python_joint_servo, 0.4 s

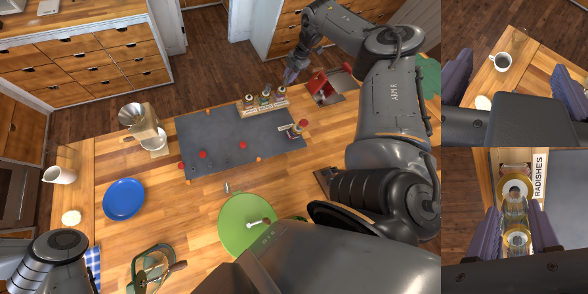R joints 102 64 -125 46 -76 20 -2, 453 -695 1110, 0 0 -100, -97 25 0, 33. L joints 63 10 21 83 10 -104 -34, 685 472 1423, 71 0 -70, 0 -100 0, 94. Torso joints 582. Base. Head -39 69. Camera 203 -36 1689, 28 -23 -93, -63 -77 0
right.servo_j([1.788, 1.115, -2.176, 0.809, -1.329, 0.350, -0.039])
right.gripper.move(0.033)
left.servo_j([1.106, 0.180, 0.374, 1.447, 0.181, -1.811, -0.586])
left.gripper.move(0.094)
torso.move(0.582)
base.move(0.000, 0.000, 0.000)
head.move(-0.686, 1.200)

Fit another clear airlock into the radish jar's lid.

right.servo_j([1.715, 1.105, -2.163, 0.795, -1.272, 0.366, -0.020])
right.gripper.move(0.030)
